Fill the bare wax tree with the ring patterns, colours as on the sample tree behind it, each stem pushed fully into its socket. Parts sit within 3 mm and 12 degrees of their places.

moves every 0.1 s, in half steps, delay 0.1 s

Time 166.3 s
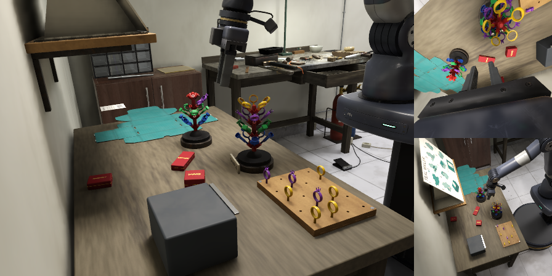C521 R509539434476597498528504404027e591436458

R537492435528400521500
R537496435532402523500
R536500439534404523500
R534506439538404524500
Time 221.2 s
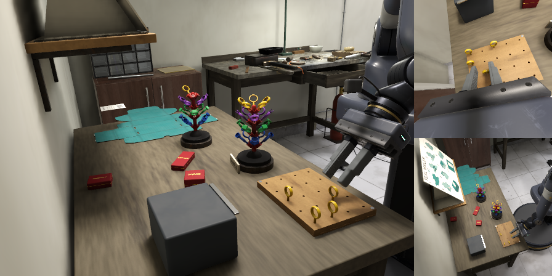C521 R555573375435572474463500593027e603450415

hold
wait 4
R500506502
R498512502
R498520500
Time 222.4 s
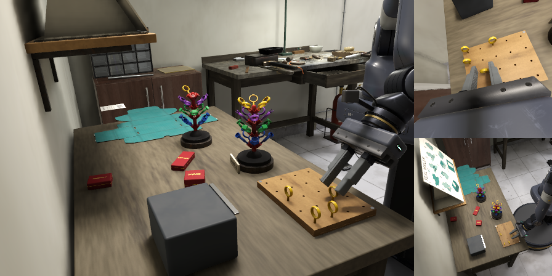C521 R554578375435572474463500593027e601454411

hold
R500500502
R500500502500500500493
hold
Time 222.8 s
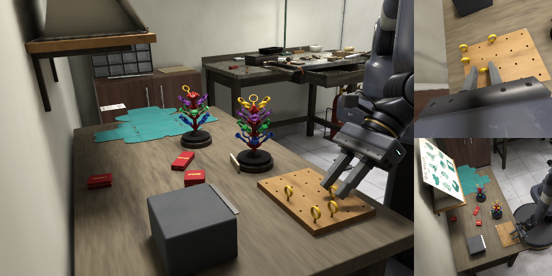C521 R554579375435572474463500593027e601455410

hold
hold
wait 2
R500480502
R500458502
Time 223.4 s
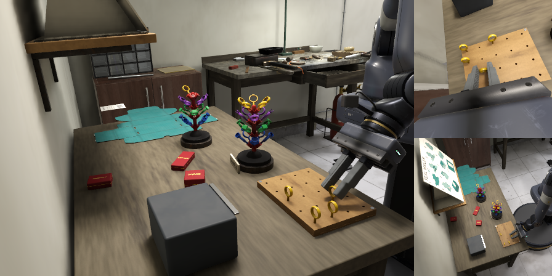C521 R554579375435572474463500593021e601455410

R497438506496504498500
R495428512489512493500
R481424526472534483500
R468426541457558472500
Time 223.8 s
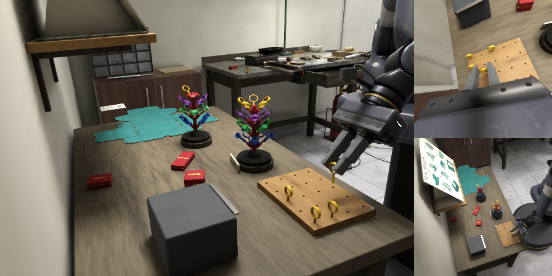C521 R553566377437573474470507595021e604446419

R461436550449572465500
R458442554447578465500
R458450556449578467500
R458456556451580467500
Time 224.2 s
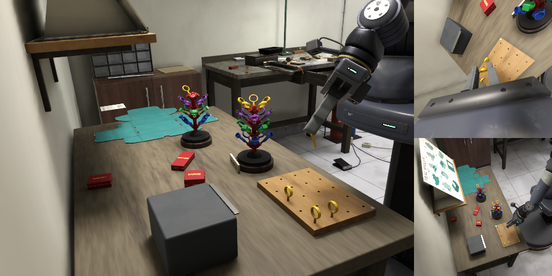C521 R544552387443579478528543586021e605436437

R458462556453582465500
R458466556455584465500
R456470558455586467500
R456474560457588468500
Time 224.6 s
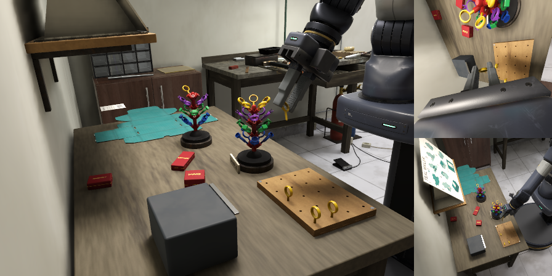C521 R535544399452586482579551533021e606433448

R454476562461592468500
R454480560465592468500
R454484558467594471500
R454488558469596471500
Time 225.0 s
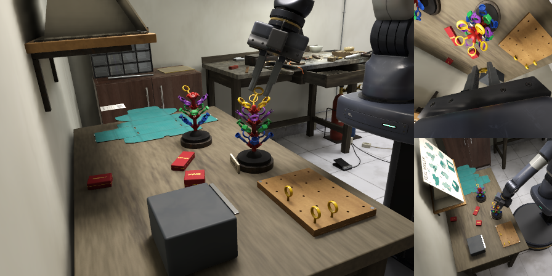C521 R524539412463592486587530460021e603432454

R454490560473598473500
R452494560474598473500
R452496558478598476500
R452498556480598476500
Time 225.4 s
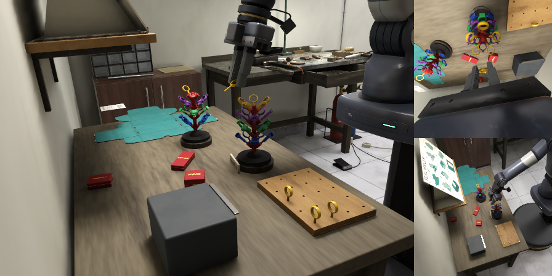C521 R514538424474596491539501408021e596434456

R452502554484600478500
R452504554488602479500
R453506552490602481500
R455508550492600483500
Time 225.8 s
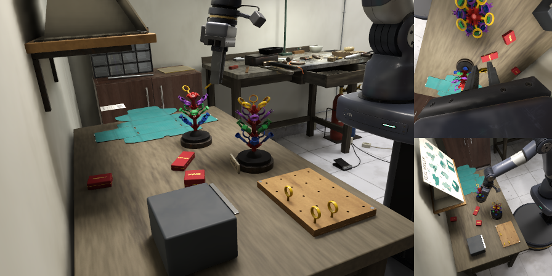C521 R503538436485599496464491407021e585439458

R457512550495602485500
R457514552497602486500
R461514544499590490500
R468516541501578492500
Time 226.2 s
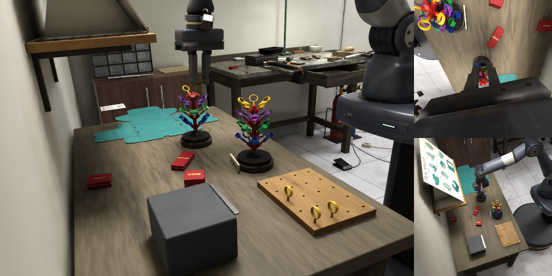C521 R493541447495600500409496458021e573446460

R479516532501554494500
R488516523500532496500
R495510514502516500500
R499506508
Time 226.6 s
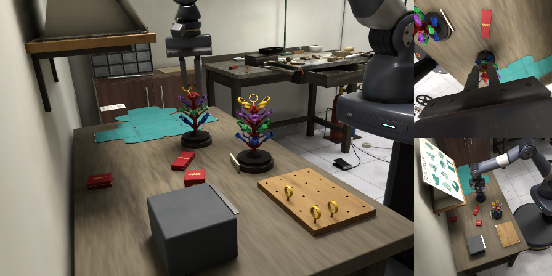C521 R489545453500600501400500493021e566452462

R502502504500500500500
hold
hold
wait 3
R504498498
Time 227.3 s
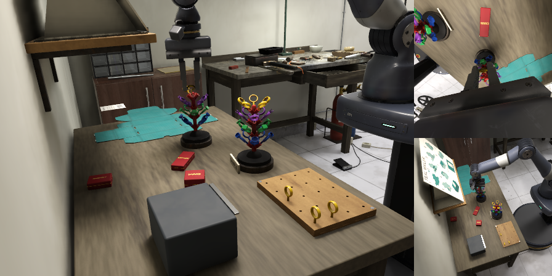C521 R488545453500600502400500494021e566452462

hold
hold
hold
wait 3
R503504506
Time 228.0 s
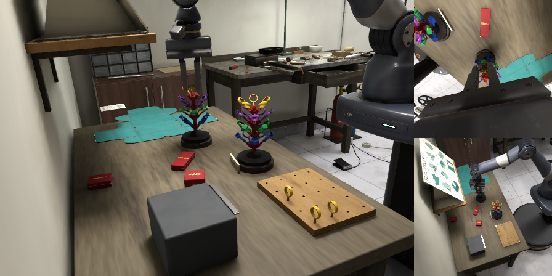C521 R489545453500600502400500494021e566452462

R505506511
R505506513
R503506510
R501506508
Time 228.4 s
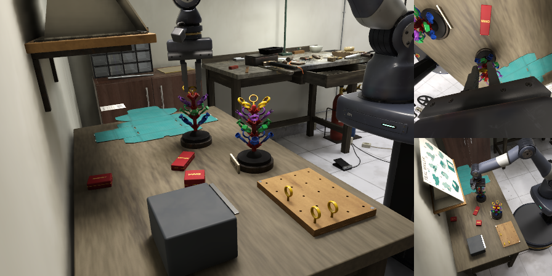C521 R489547455500600502400500493021e566452463

R501504506
R501502506
R502502504
R502502504
